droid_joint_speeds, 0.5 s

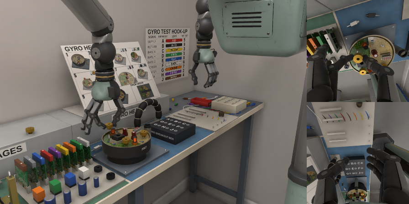R joints 114 65 -129 131 -71 -3 -26, 378 -321 203, -1 0 -100, -100 4 1, 44, tips 0 -32 145, 23 30 147, 0 30 147, -23 30 147. L joints 98 26 -125 106 -57 0 -123, 474 134 126, -1 -1 -100, -35 -94 2, 19, tips 0 20 144, 23 -78 145, 0 -17 147, -23 -78 145. Torso joints 843. Base. Camera -134 651 427, 60 -75 -28, -78 -63 0

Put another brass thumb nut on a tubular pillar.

[0.00, 0.00, 0.00, 0.00, 0.00, 0.00, 0.00, 0.65, 0.000, 0.000, 0.000, 0.000, 0.000, 0.000, 0.000, 0.000, 0.000, 0.000, 0.000, 0.000, -0.04, -0.01, -0.01, -0.03, 0.02, -0.03, -0.01, 0.97, 0.000, 0.000, 0.000, 0.000, 0.000, 0.000, 0.000, 0.000, 0.000, 0.000, 0.000, 0.000, 0.000, 0.000, 0.000, 0.000]
